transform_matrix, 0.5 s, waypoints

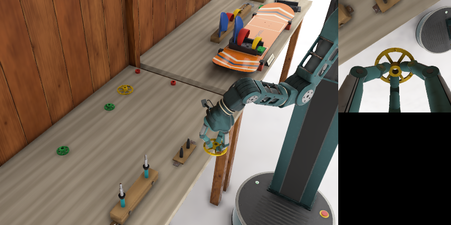R 501 -246 1005, 1 0 -100, -54 84 -1, 19, tips 0 -17 152, 17 10 152, -14 8 153. Base. Camera 1318 89 1855, -65 -42 -63, -56 83 1
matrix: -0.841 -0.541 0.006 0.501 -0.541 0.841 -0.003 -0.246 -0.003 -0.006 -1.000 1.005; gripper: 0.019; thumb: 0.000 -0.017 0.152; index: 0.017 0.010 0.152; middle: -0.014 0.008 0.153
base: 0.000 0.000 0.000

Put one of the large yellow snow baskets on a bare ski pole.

matrix: -0.840 -0.543 -0.001 0.506 -0.543 0.840 -0.008 -0.244 0.005 -0.006 -1.000 1.003; gripper: 0.004; thumb: 0.000 -0.009 0.148; index: 0.006 0.004 0.147; middle: -0.002 0.001 0.147
base: 0.109 -0.007 -0.126
